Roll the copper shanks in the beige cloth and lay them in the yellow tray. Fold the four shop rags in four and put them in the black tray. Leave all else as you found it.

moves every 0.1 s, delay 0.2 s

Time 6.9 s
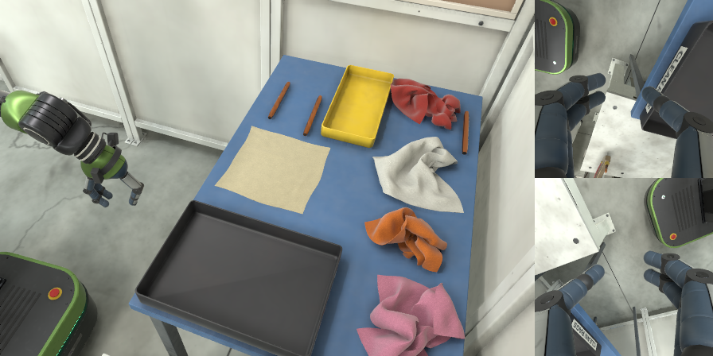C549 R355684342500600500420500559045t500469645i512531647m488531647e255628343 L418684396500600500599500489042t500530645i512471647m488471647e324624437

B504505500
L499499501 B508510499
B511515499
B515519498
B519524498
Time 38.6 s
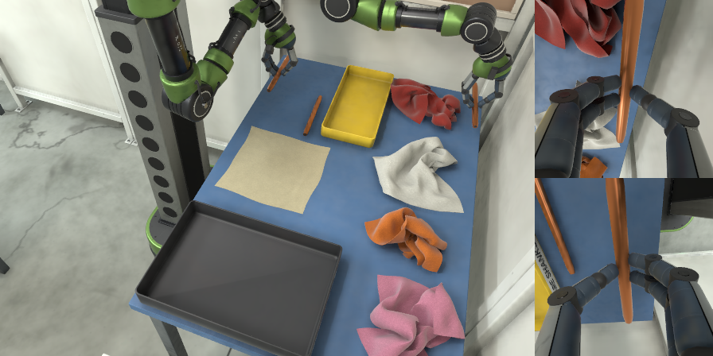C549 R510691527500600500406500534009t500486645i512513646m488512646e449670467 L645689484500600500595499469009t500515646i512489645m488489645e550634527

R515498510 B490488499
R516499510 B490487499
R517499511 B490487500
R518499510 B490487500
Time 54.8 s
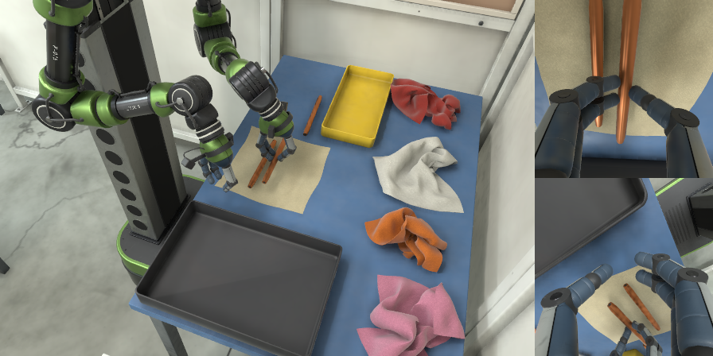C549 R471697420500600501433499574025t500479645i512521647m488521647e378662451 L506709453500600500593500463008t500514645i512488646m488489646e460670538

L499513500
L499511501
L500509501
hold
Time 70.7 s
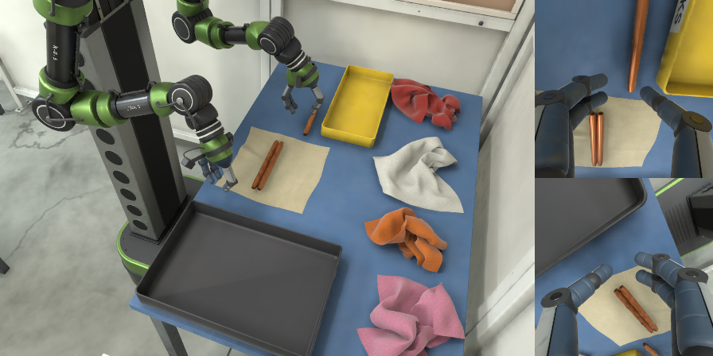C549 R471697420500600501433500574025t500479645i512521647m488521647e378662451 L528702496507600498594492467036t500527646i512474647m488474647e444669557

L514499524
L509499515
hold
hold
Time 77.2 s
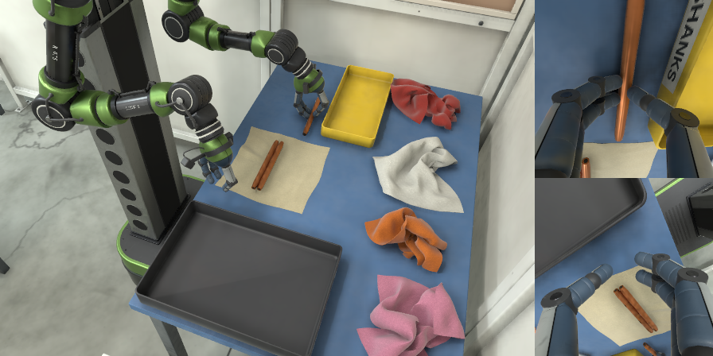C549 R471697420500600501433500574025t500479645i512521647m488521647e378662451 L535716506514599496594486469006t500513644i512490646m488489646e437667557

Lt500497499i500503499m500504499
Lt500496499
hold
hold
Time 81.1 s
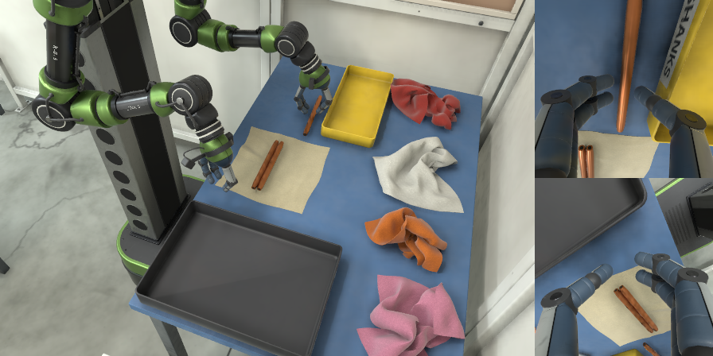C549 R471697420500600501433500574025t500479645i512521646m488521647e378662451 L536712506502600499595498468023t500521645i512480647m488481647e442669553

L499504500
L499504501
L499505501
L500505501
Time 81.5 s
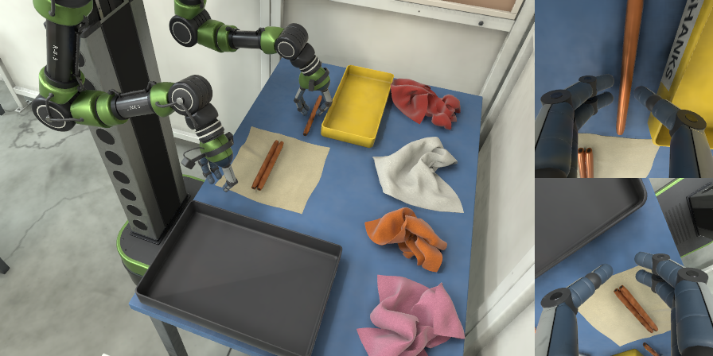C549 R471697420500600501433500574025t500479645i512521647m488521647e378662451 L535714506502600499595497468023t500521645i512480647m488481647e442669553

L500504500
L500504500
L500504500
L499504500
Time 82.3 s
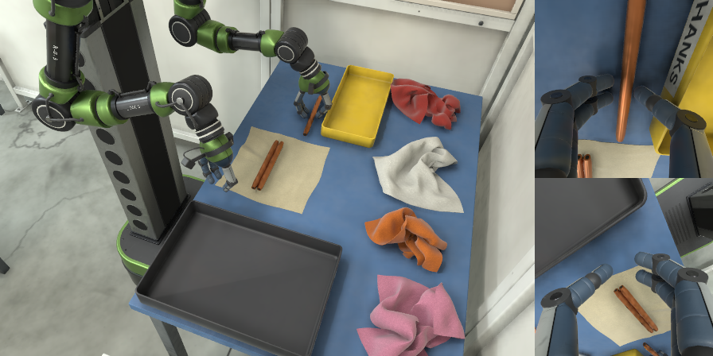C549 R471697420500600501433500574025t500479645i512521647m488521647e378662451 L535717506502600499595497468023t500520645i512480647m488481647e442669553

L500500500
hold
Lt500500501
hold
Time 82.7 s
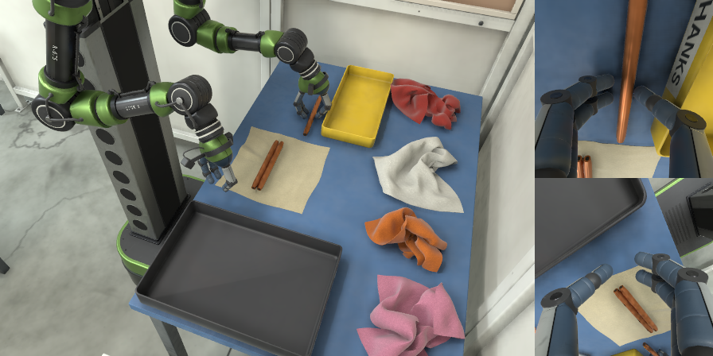C549 R471697420500600501433500574025t500479645i512521647m488521647e378662451 L535717506502600499595497468023t500520645i512481646m488481646e442669553

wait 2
Lt500494499i500504500m500505500
hold
Lt500494499i500505500m500505500
Lt500501500i500505500m500505500
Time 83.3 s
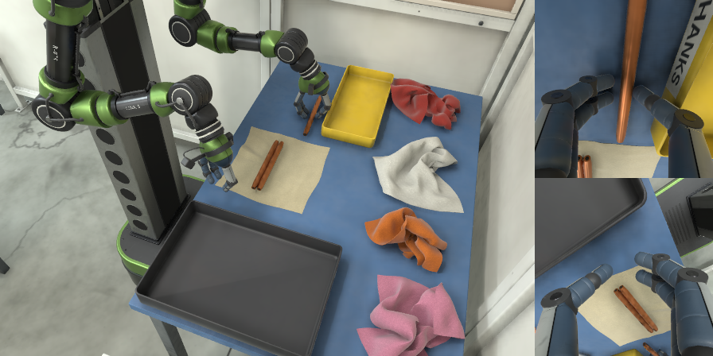C549 R471697420500600501433500574025t500479645i512521647m488521647e378662451 L535717506502600499595498468019t500518646i512482646m488482647e442669553

Li500505500m500501500
Lt500497499i500502499m500502499
Lt500487495i500507497m500508497
Lt500479491i500513494m500514494
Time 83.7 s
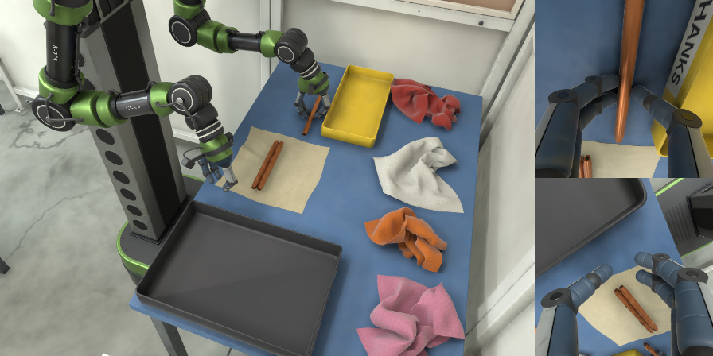C549 R471697420500600501433500574025t500479645i512521647m488521647e378662451 L535717506502600499595498468014t500517646i512486647m488486647e442669553

Lt500479490i500516493m500517493
L500501501i500517493
hold
hold
hold
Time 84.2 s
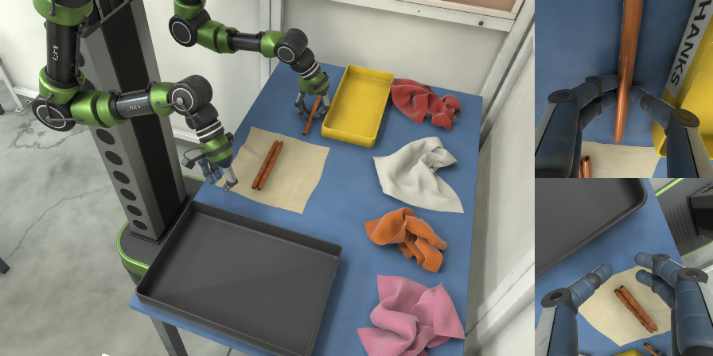C549 R471697420500600501433500574025t500479645i512521647m488521647e378662451 L536717506502600499595497468009t500513644i512487646m488486646e442669553

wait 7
L499496501
L499492501
L498486500
L497480499
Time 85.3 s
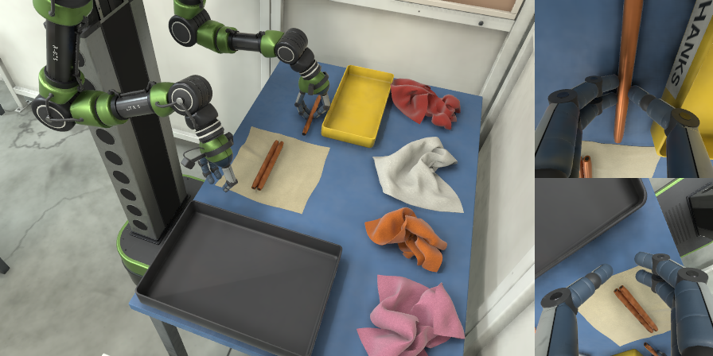C549 R471697420500600501433500574025t500479645i512521647m488521647e378662451 L535717506502600499595498468009t500513644i512487646m488487646e442669553

L495476496
L493475493
L490478487
L487483483
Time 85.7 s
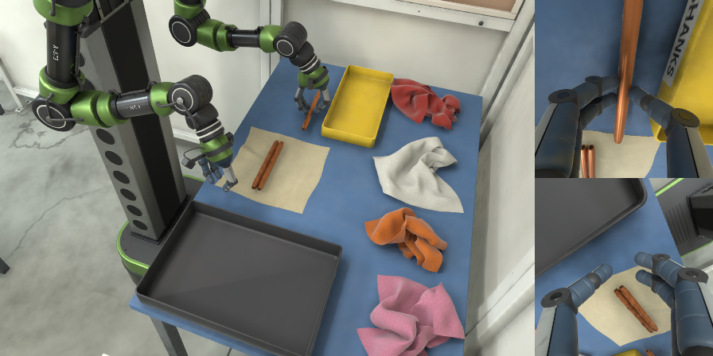C549 R472697420500600501433500574025t500479645i512521647m488521647e378662451 L534711506502600499595497468009t500513644i512487646m488487646e442669554

L484490477
L482495473501501501500
L481498470t500482491i500517492m500517492
L480499469
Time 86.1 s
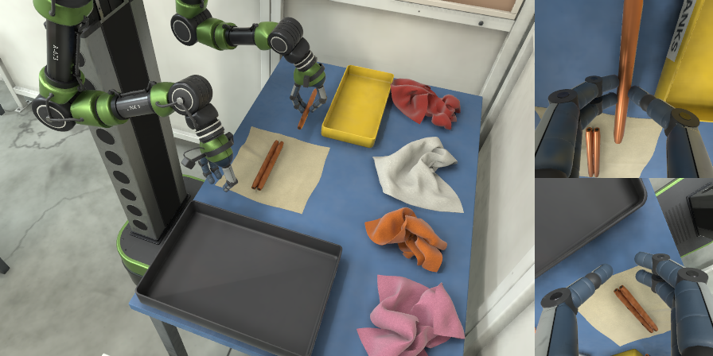C549 R472697420500600501433500574025t500479645i512521647m488521647e378662451 L530706500502600499595497468009t500513644i512487646m488487646e443669555

L479500469500501500500
L479500468
L479501468500501501500
L480501468500501501500
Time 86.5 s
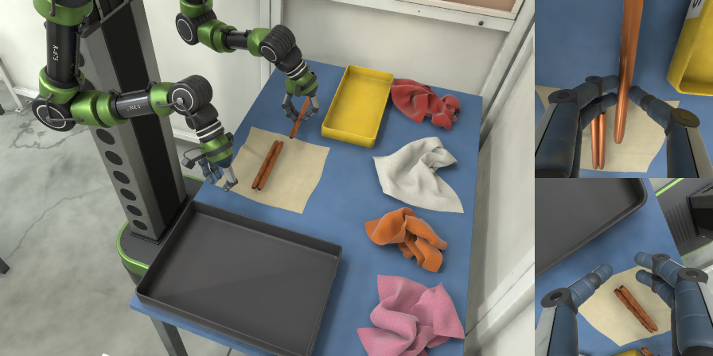C549 R472697420500600501433500574025t500479645i512521647m488521647e378662451 L524706490502600500594498467009t500513644i512487646m488487646e447669556

L480501469
L480500469
L480500469500501501500
L479500468
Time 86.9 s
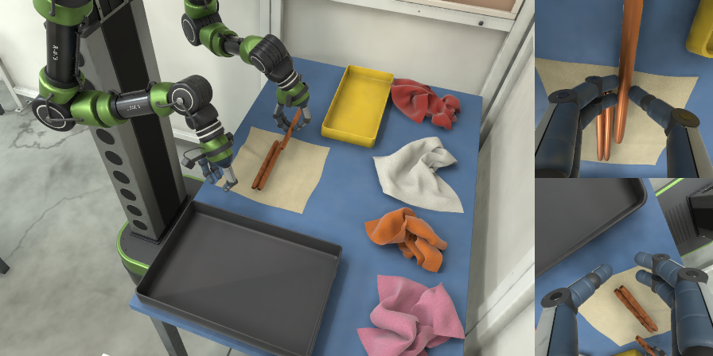C549 R471697420500600501433500574025t500479645i512521647m488521647e378662451 L517707479501600500594499466009t500513644i512487646m488487646e451670554

L479500468
L479500468500501500500
L480500468500501500500
L480500469
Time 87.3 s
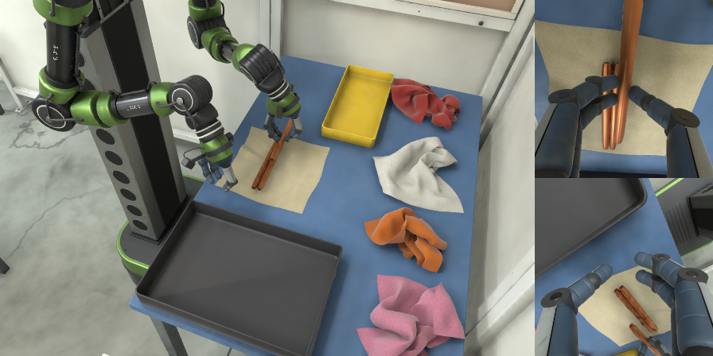C549 R471697420500600501433500574025t500479645i512521647m488521647e378662451 L511707469501600500594500465009t500513644i512487646m488487646e455670550

L482500472499501501500
L484500476
L487500482500501501500
L490499487
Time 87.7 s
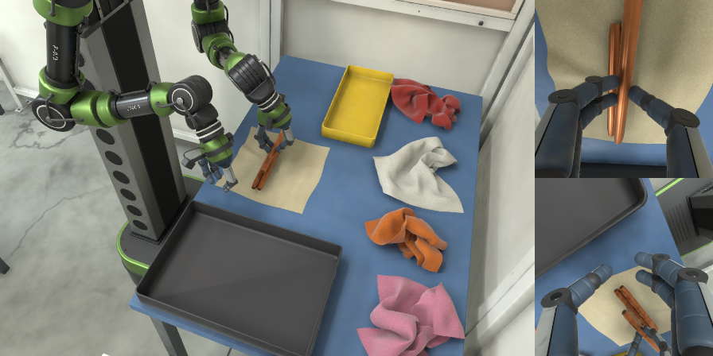C549 R471697420500600501433500574025t500479645i512521647m488521647e378662451 L505708459500600500593500464009t500513644i512487646m488487646e458671545

L494499492
hold
hold
hold
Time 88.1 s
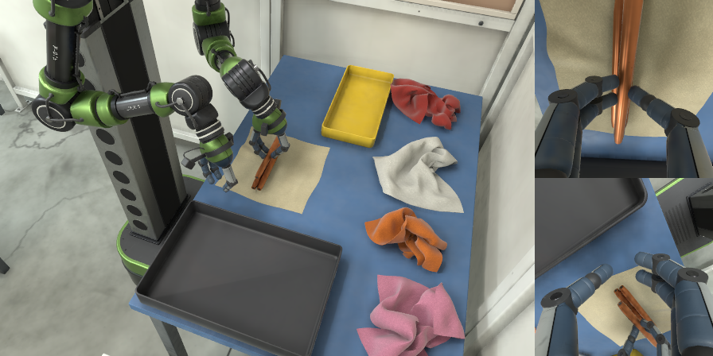C549 R471697420500600501433500574025t500479645i512521647m488521647e378662451 L502708455500600501593500463009t500513644i512487646m488487646e459671541

hold
L499503501499500500500
L498508501499499500500
L498511501
L498512501499498499500
hold
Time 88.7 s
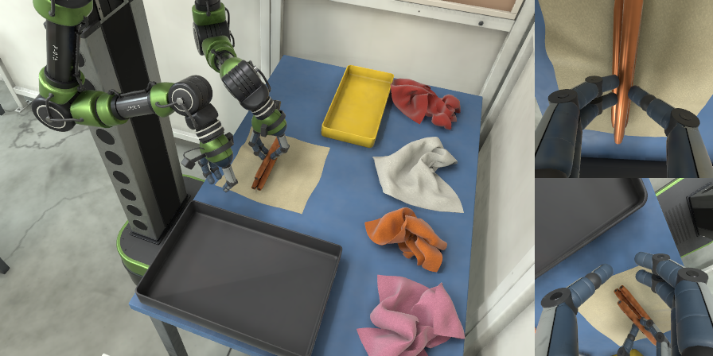C549 R471697420500600501433500574025t500479645i512521647m488521647e378662451 L501709454500600500593500463009t500513644i512487646m488487646e459671541

L499504501t500482492m500517492
hold
L500499501500500500500
hold
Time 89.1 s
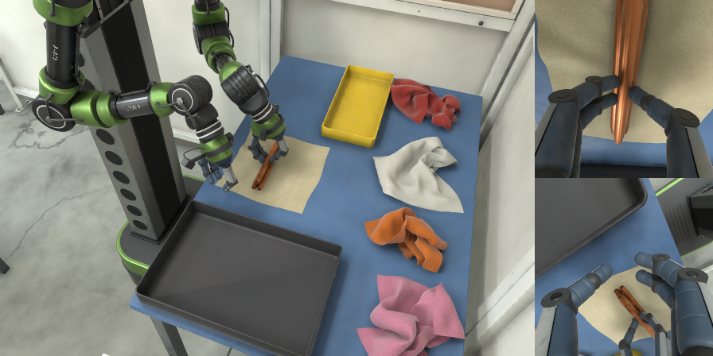C549 R471697420500600501433500574025t500479645i512521647m488521647e378662451 L501712455500600499594500465009t500513644i512487646m488487646e459671542

hold
L499499500
hold
L499500500
hold
L500501501
hold
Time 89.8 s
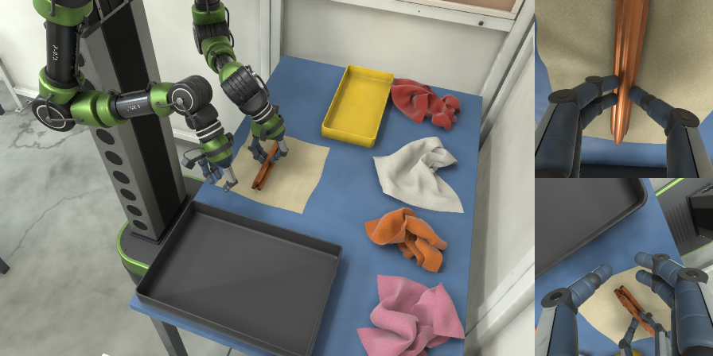C549 R471697420500600501433500574025t500479645i512521647m488521647e378662451 L501713454500600500594500465009t500513644i512487646m488487646e459671542

L500501501
hold
L499500500
L499500500
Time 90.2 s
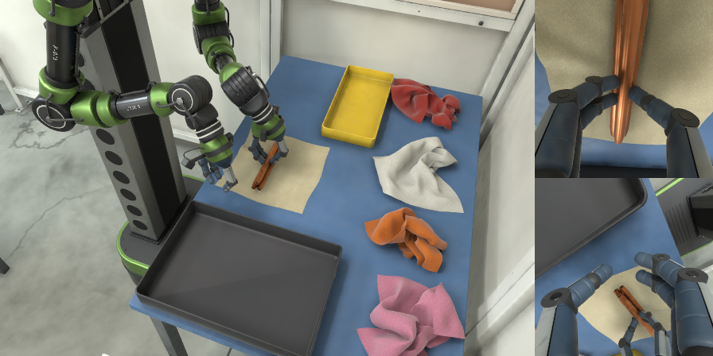C549 R471697420500600501433500574025t500479645i512521647m488521647e378662451 L501713455500600500594500465009t500513644i512487646m488487646e459671542

hold
L500500501
L500501501
hold
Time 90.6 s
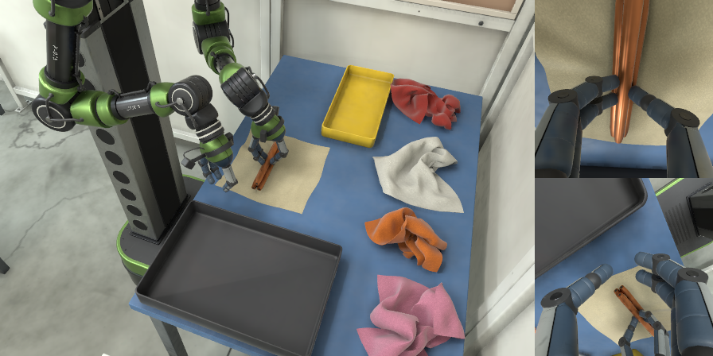C549 R471697420500600501433500574025t500479645i512521646m488521647e378662451 L501714454500600500594500465009t500513644i512487646m488487646e459671542

L500499501
hold
hold
hold
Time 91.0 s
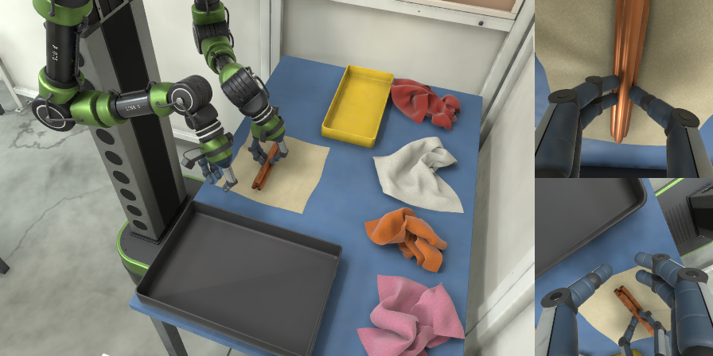C549 R471697420500600501433500574025t500479645i512521647m488521647e378662451 L501714454500600500594500465009t500513644i512487646m488487646e459671542

hold
hold
Lt500486495i500513495m500513495
Lt500495498i500504498m500504498
Lt500501500i500499500m500499500
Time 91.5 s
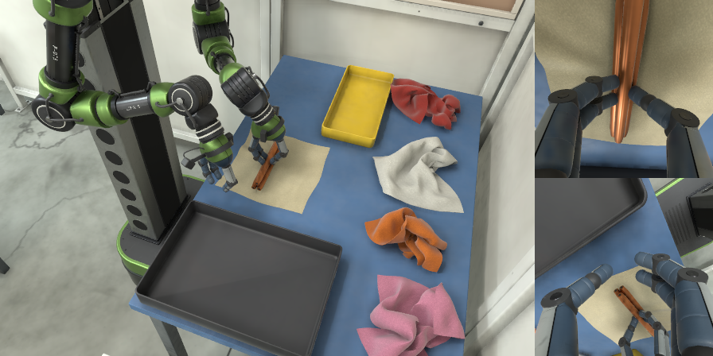C549 R471697420500600501433500574025t500479645i512521647m488521647e378662451 L501714455500600500594500465009t500513644i512487646m488487646e459671542

Lt500502500i500498500m500498500
Lt500503500i500497500m500497500
Lt500504500i500496500m500496500
Lt500506500i500494500m500494500
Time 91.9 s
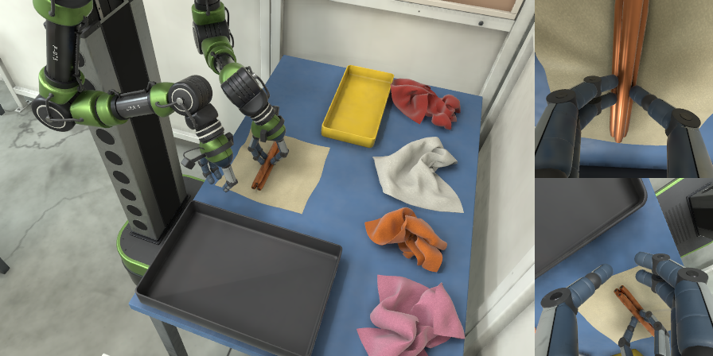C549 R471697420500600501433500574025t500479645i512521647m488521647e378662451 L501714455500600500594500465013t500515645i512485646m488485646e459671542

Lt500505500
L499500500t500504500
hold
hold
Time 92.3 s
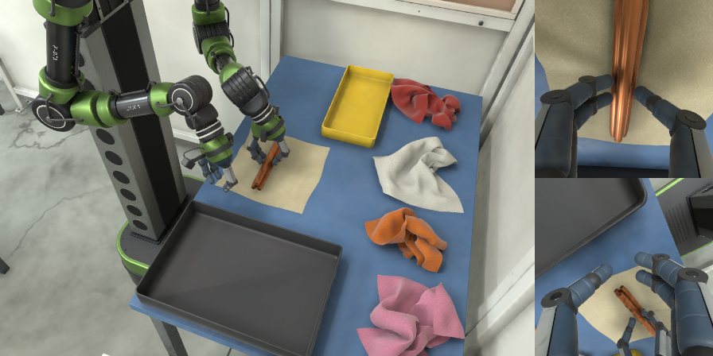C549 R471697420500600501433500574025t500479645i512521647m488521647e378662451 L501714455500600500594500465024t500521645i512480646m488480646e459671542

Li500499500
hold
Lm500499500
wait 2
R500501504500498500500t500497500i500503500m500503500 L500495501t500501500i500499500m500499500
R501503508500496500500 L499489502
R501506513500493500500i500502500m500502500 L498483504
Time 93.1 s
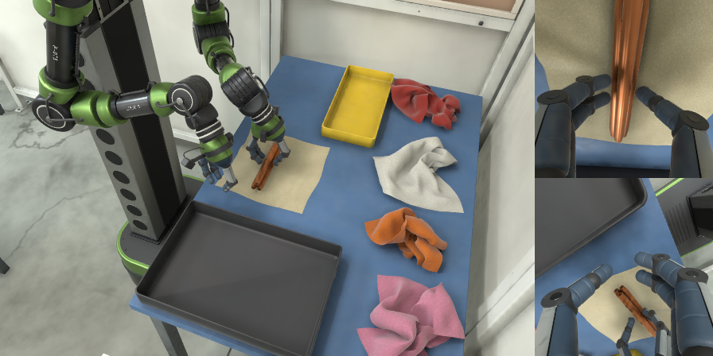C549 R471697420500600501433500574025t500479645i512521647m488521647e378662451 L501714454500600500594500465028t500523645i512478646m488478646e459671542

R502507517500491500500 L497481507
R503508519500490500500 L495483512
R503509521500489500500 L493487517
R503509521500489500500 L491493522
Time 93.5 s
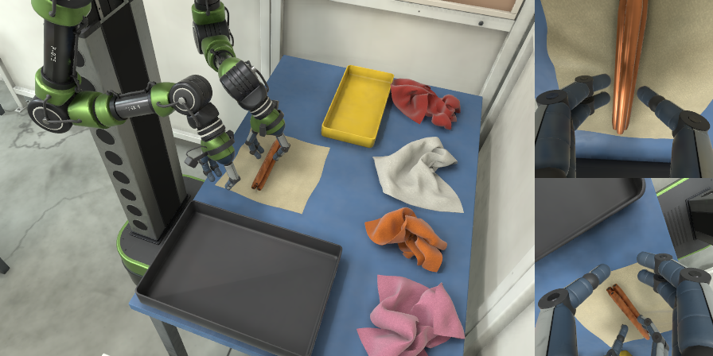C549 R472699424500600500427499568030t500476645i512523647m488523647e376661449 L501709456500600499594499465030t500524645i512477646m488477646e459671542

R502510521500488499500 L489498526500501500500
R503509521500488499500 L489501529
R502509521500489500500 L488503530
R503509521500489500500 L488503531
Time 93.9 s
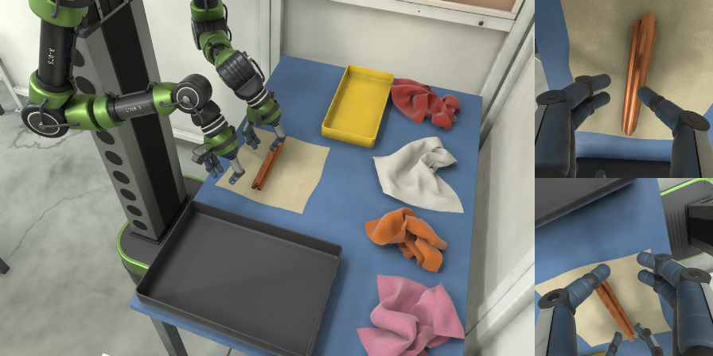C549 R473702430500600500419500559030t500476645i512523647m488523647e374661444 L498706463500600499594499465030t500524645i512477646m488477646e457671548

R503510521500489500500 L488503530501501500500
R503510521500489500500 L488503531
R503509520500489500500 L488503530
R502508517500490500500 L490502526
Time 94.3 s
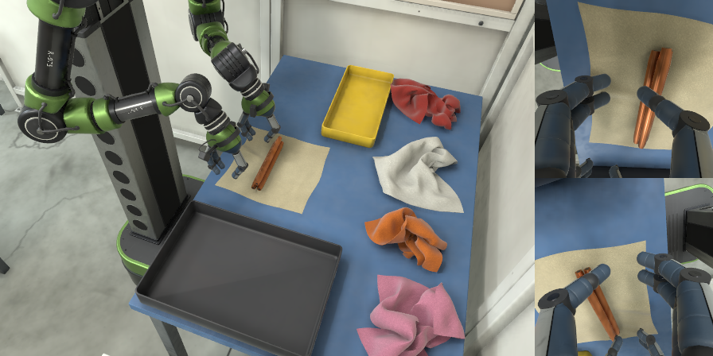C549 R474705437500600500412500548030t500476645i512523647m488523647e374660439 L494707472500600500593499464030t500524645i512477646m488477646e454670559

R502506514500492499500 L492501520
L495501512
hold
hold
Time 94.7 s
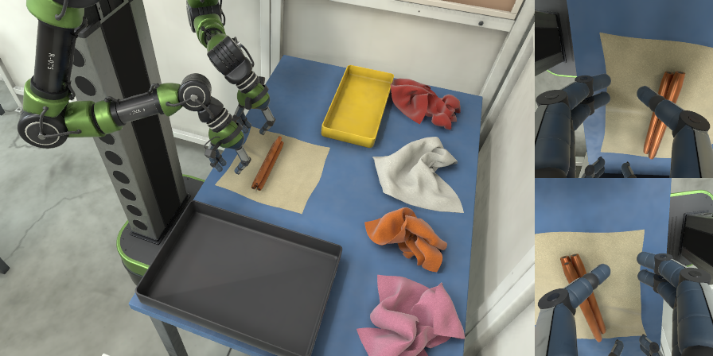C549 R475708442500600499408500538030t500476645i512523647m488523647e374660435 L491708480500600500593500463030t500524645i512477646m488477646e451668568

R500500501
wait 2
R500502501 L500502501500501501500
R500506501 L500505501
R500510502 L501510502
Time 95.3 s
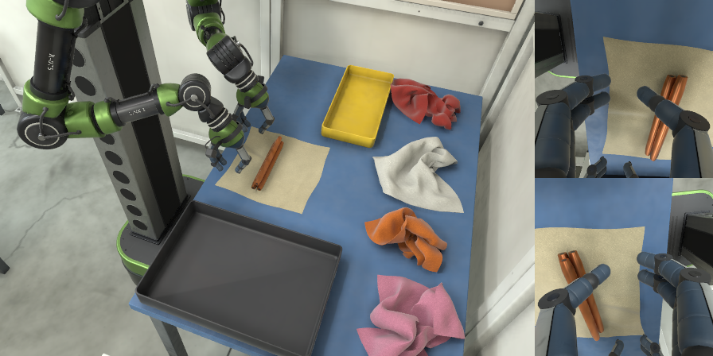C549 R475708443500600500407501537030t500476645i512523647m488523647e374660434 L491708481500600500593500463030t500524645i512477646m488477646e451667569

R500513503501500500500 L501514503
R501515504 L502516503
R501516504 L502516503
R501514503 L502514503
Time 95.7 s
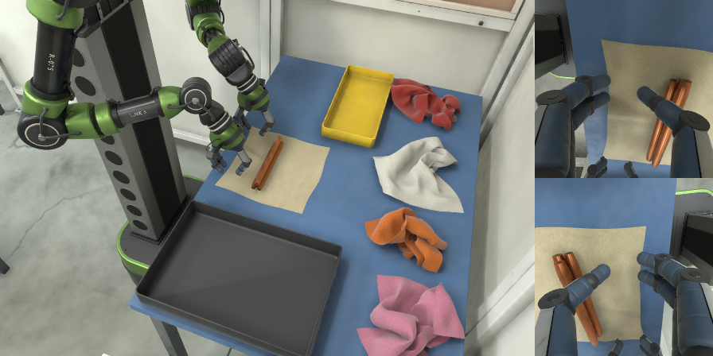C549 R475712444500600500407500537030t500476645i512523647m488523647e374660434 L491712482499600500593501463030t500524645i512477646m488477646e450667570

R501511502 L501510502
R500507502 L500506502
L500503501
hold
